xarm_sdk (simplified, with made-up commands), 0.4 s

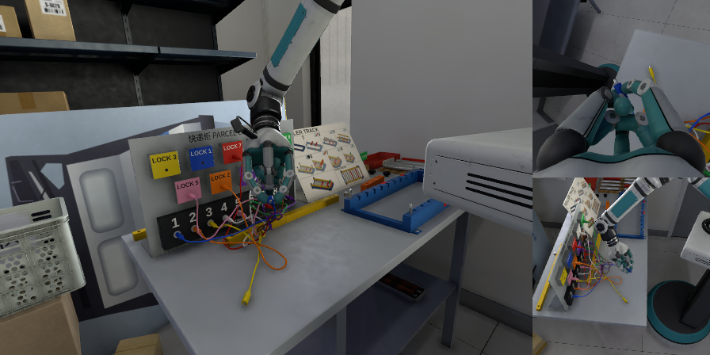R 368 376 204, -64 18 -75, 73 -17 -67, 25, tips 0 17 120, 10 0 145, -15 -21 74, 12 -15 96, -13 -1 146. Base. Camera -130 504 386, 94 -23 -27, -26 -96 -7
arm.set_servo_cartesian([368.0, 376.4, 204.3, -138.3, -1.3, 76.0])
arm.set_gripper_position(136)
arm.move_thumb(0.0, 16.7, 120.5)
arm.move_index(10.3, 0.1, 145.0)
arm.move_middle(-15.3, -21.1, 74.0)
arm.move_ring(12.3, -14.7, 96.5)
arm.move_little(-12.8, -0.6, 145.9)
base.move(0.0, 0.0, 0.0)

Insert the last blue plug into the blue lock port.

arm.set_servo_cartesian([374.8, 453.7, 205.2, -130.2, -1.8, 58.5])
arm.set_gripper_position(172)
arm.move_thumb(0.0, 27.7, 100.7)
arm.move_index(-5.8, 1.0, 135.0)
arm.move_middle(-13.1, -18.1, 89.7)
arm.move_ring(12.0, -16.8, 93.2)
arm.move_little(3.3, 0.1, 136.9)
base.move(-0.1, -0.1, 0.0)
